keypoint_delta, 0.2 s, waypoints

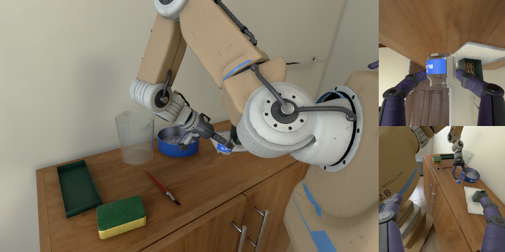R 516 55 490, -87 48 -14, -22 -12 97, 126, tips 0 -74 146, 0 74 147. L 125 305 573, 73 59 35, -47 5 88, 43, tips 0 29 146, 0 -30 146. Camera 383, 2 41 91, 100 -5 0

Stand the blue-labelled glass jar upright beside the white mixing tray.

R500500500 L501535491515479498502484523t500486496i500520494
